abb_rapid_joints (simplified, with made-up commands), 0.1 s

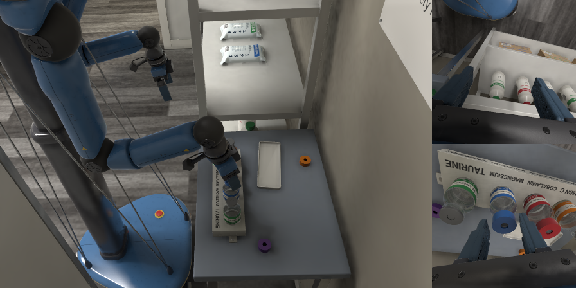R joints 8 -7 122 8 -103 -27, 428 -236 120, 24 10 -97, -37 93 0, 48. L joints 7 -41 140 1 -91 -7, 222 229 93, 15 0 -99, 0 100 0, 94. Torso joints 833. Base. Camera 390 -888 962, 0 68 -73, 100 -5 -4
T_ROB_R: MoveAbsJ [8.2,-6.6,122.2,7.6,-102.6,-27.3], v10, fine, tool0;
T_ROB_R: g_MoveTo 48.3;
T_ROB_L: MoveAbsJ [6.8,-41.1,140.3,0.9,-90.6,-6.9], v10, fine, tool0;
T_ROB_L: g_MoveTo 94.0;
Set_torso [833.1];
Set_base [0.0,0.0,0.0];

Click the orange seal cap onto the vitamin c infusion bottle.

T_ROB_R: MoveAbsJ [7.6,-5.1,123.4,7.6,-105.3,-26.4], v60, fine, tool0;
T_ROB_L: MoveAbsJ [6.8,-41.0,140.2,0.9,-90.6,-7.0], v10, fine, tool0;
